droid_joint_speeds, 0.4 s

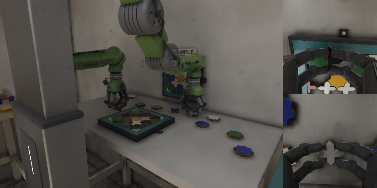R joints -6 12 21 56 146 108 57, 537 -152 25, 0 0 -100, -8 100 0, 22, tips 18 -19 130, 18 18 130, -18 19 131, -18 -19 131. L joints -33 -46 36 105 38 -117 -105, 245 95 61, 1 1 -100, 100 4 1, 3, tips 18 9 130, 18 -10 130, -18 -10 130, -18 9 131. Torso joints 842. Base. Camera -310 -590 362, 70 66 -25, 68 -73 -1

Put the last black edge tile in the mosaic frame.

[0.00, 0.00, 0.00, 0.00, 0.00, 0.00, 0.00, 0.83, 0.000, 0.000, 0.000, 0.000, 0.000, 0.000, 0.000, 0.000, 0.000, 0.000, 0.000, 0.000, -0.91, 0.01, 0.03, -0.13, -0.06, 0.14, 0.75, 1.00, 0.000, 0.000, 0.000, 0.000, 0.000, 0.000, 0.000, 0.000, 0.000, 0.000, 0.000, 0.000, 0.000, 0.000, 0.000, 0.000]
